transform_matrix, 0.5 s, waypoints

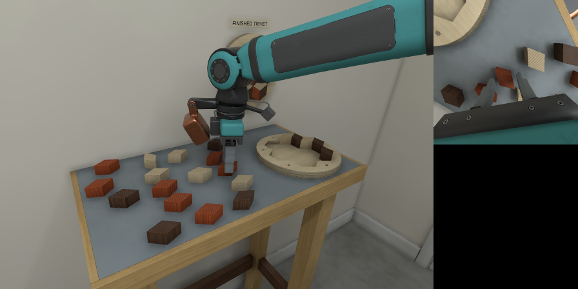R 455 263 32, 0 0 -100, -97 26 0, 45. Camera -51 461 342, 85 -28 -44, -30 -95 2
matrix: -0.255 -0.967 -0.003 0.455 -0.967 0.255 0.003 0.263 -0.002 0.003 -1.000 0.032; gripper: 0.045

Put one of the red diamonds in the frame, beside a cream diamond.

matrix: -0.255 -0.967 -0.002 0.456 -0.967 0.255 0.003 0.263 -0.002 0.003 -1.000 0.039; gripper: 0.023
